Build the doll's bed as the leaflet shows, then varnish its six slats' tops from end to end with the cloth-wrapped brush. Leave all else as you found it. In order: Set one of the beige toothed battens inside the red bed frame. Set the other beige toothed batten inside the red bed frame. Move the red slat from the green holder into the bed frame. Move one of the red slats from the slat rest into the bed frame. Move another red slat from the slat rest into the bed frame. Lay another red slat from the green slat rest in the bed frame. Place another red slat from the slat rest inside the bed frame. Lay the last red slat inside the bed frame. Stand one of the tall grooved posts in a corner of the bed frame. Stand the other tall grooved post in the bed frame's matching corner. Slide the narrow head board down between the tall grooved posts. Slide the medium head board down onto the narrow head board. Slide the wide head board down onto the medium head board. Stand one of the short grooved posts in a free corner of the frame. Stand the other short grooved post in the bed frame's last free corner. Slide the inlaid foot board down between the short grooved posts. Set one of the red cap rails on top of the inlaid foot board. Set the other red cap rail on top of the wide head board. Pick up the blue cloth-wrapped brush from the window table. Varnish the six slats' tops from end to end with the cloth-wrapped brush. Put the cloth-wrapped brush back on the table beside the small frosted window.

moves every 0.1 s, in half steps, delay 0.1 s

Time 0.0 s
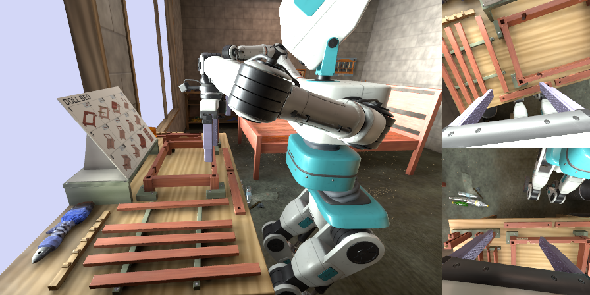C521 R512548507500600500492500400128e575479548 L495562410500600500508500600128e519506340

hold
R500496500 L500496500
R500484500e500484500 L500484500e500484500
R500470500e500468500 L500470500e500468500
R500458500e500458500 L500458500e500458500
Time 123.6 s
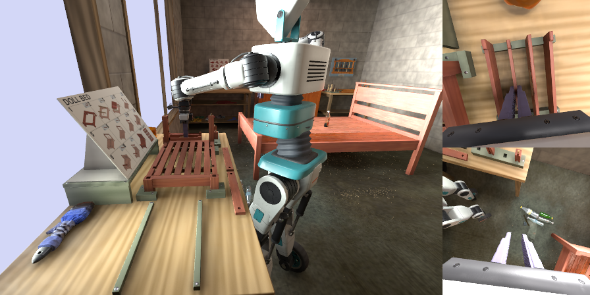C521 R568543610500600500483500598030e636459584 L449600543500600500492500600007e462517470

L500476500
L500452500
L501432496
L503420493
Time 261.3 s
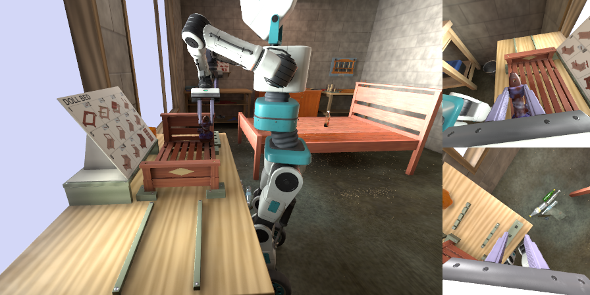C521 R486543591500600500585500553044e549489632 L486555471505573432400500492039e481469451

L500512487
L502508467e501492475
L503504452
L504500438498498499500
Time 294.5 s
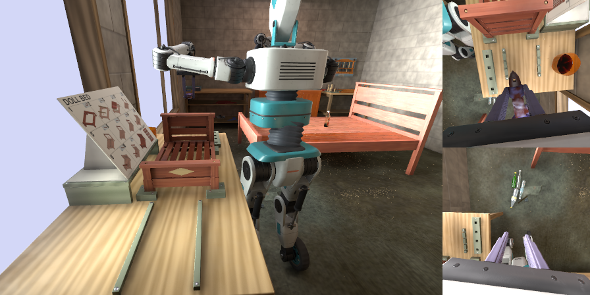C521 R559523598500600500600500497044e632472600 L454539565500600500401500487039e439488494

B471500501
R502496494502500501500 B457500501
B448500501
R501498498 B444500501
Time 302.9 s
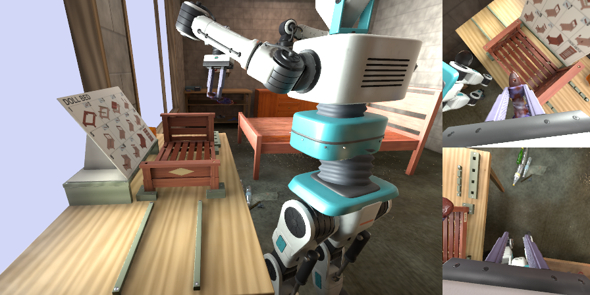C521 R574523509500600500600500509044e646472519 L494527484487596474411500546039e481465430

B510500513
B519501527
B526501541
R496500499 L496500499 B532501552
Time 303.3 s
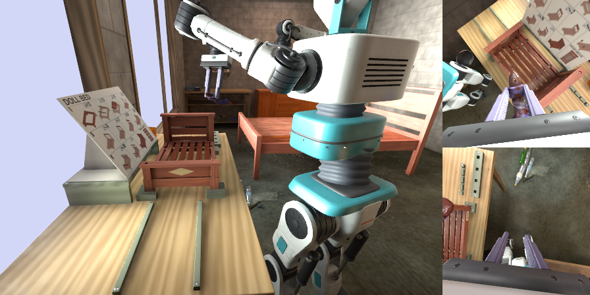C521 R571523509500600500599500512044e641472523 L491527483487596474410500544039e479465428

B538502561
L498500499 B543503568
B545503572
R496500499 B545503573
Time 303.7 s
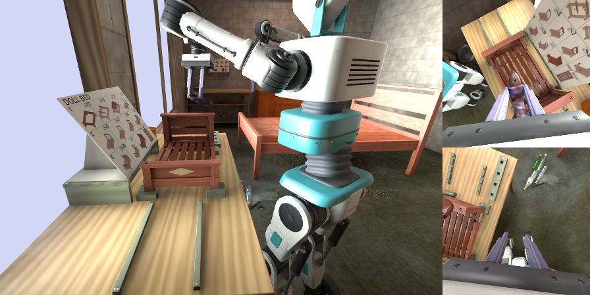C521 R544523516500600500595500531044e612472542 L471527475493596472403500526039e471465419

B544503571
B541503566
B536502558
B529502547
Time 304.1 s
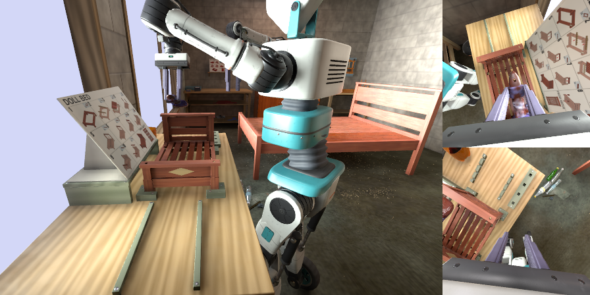C521 R516523518500600500587500549044e574472558 L453527463499596471400501506039e463465407

R504500500 B521501535
L504498501 B513500522
hold
R503498503 L503498503
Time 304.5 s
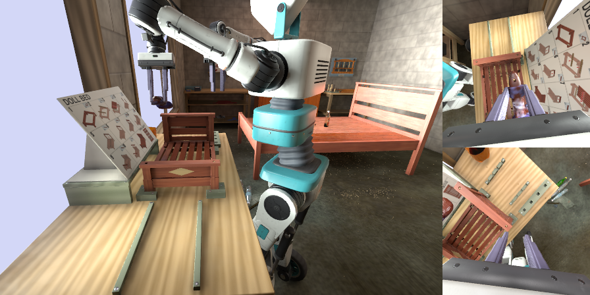C521 R497523515500600500580500560044e553472563 L442528453503596471400501493039e460465400

hold
hold
hold
hold
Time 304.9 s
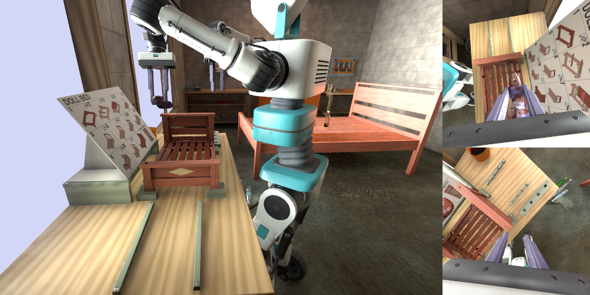C521 R497523516500600500580500560044e554472563 L442527453503596471400500493039e460465400

hold
L501498496492500499500
L501502492481500499500
L503520486468500499500e503488561
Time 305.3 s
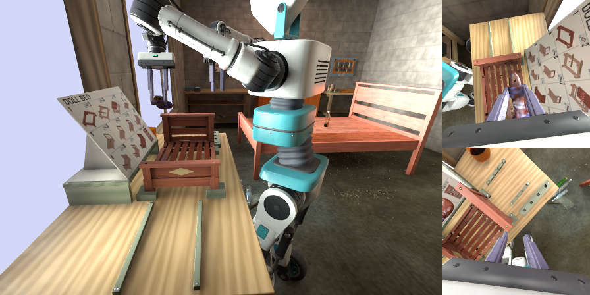C521 R497523516500600500580500560044e554472563 L442527453503595469400501492039e460464401

L503540482458500497500e503496578
L503560482454500498500e496522586
L502576488458498497500e489546586
L499578515475500499500e492550578
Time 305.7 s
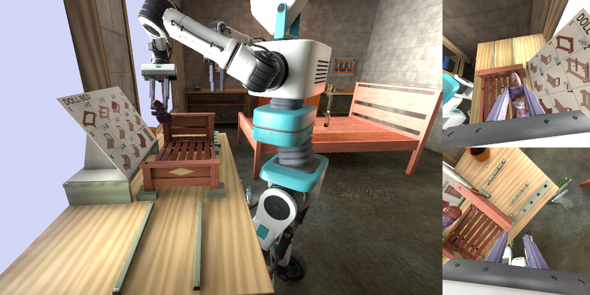C521 R497523516500600500580500560044e554472563 L443535449505582443400500492039e460465417

L496572545e499546570
L495560564
L494548566502500501500
L496536556
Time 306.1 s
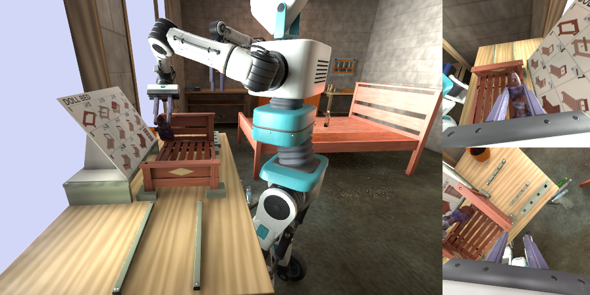C521 R497523516500600500580500560044e554472563 L442551457505574433400500492039e459476434

L498526540
L499512521
hold
hold
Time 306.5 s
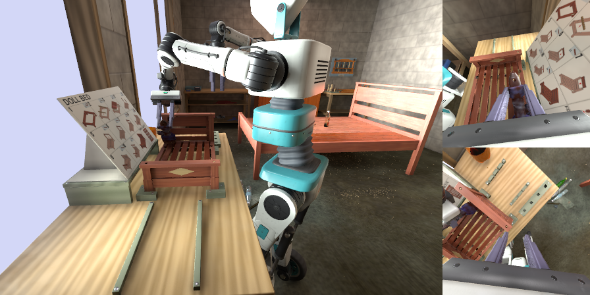C521 R497523516500600500580500560044e554472563 L441557466505574433400500492039e462483444

hold
L499508504
L500516506
L501516498
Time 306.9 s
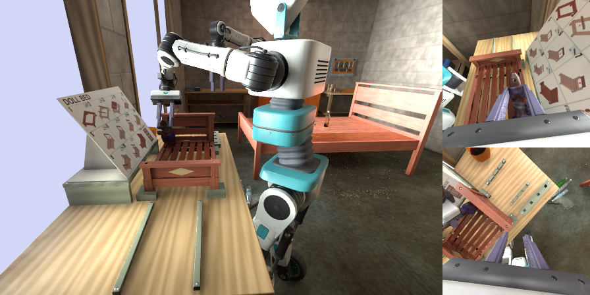C521 R497523516500600500580500560044e554472563 L441558466505575434400500492039e462483444

L501512485
L502510467
L504506450
L506502434
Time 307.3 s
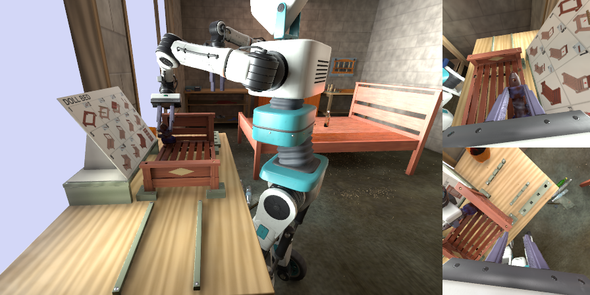C521 R497523516500600500580500560044e554472563 L442561463505575434400499492039e460483441

L507500424
L507500413
L507500407
L509500403e492482418
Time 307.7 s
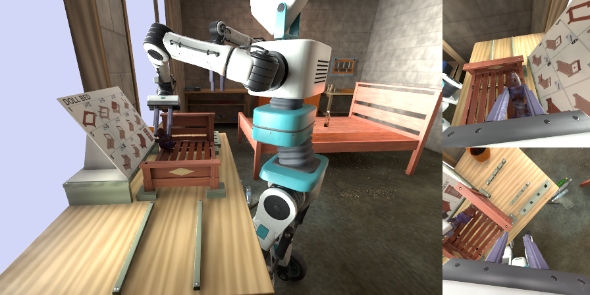C521 R497523516500600500580500560044e554472563 L443561447505576435400499492039e456479425

L509500401e499482418
L509500403
L507500402
L507500407
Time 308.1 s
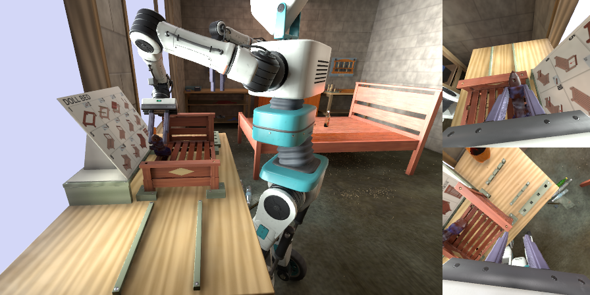C521 R497523516500600500580500560044e554472563 L445561428505576435400499492039e455475405

L508498417
L505484442
L504472467
L500480487
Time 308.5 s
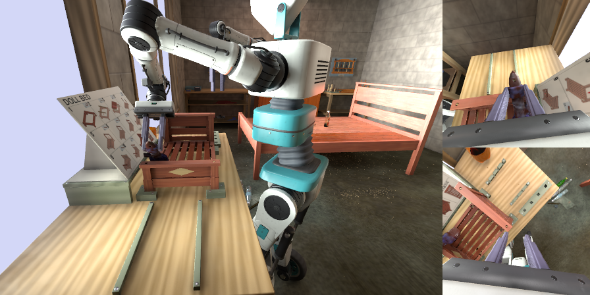C521 R497523516500600500580500560044e554472563 L446560409505576435400500492039e458475387

hold
L499498502
hold
hold
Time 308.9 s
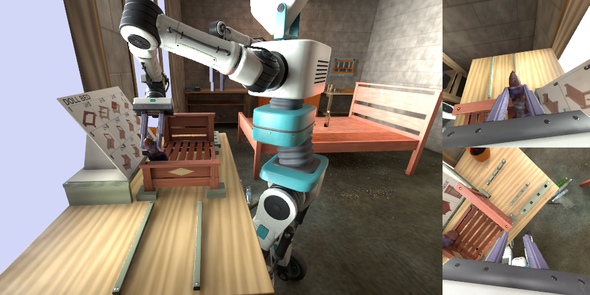C521 R497523516500600500580500560044e554472563 L446557407505575434400500492039e459474386

hold
L500490494508500501500
L503482486518502504500
L508492478529502507500e537532396
